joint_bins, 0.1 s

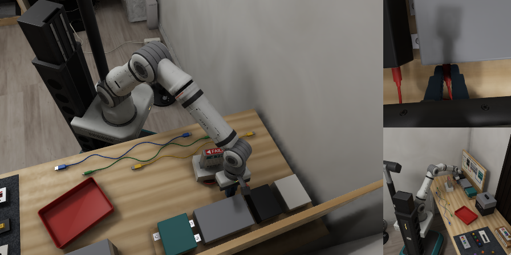R joints 24 32 86 -8 50 -145, 630 -282 51, 15 -19 -97, -81 -59 -1, 11. Torso joints 274. Base. Camera 499 -635 940, -7 55 -84, 96 26 9

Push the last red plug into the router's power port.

128 128 128 126 127 129 0 128 128 128 128
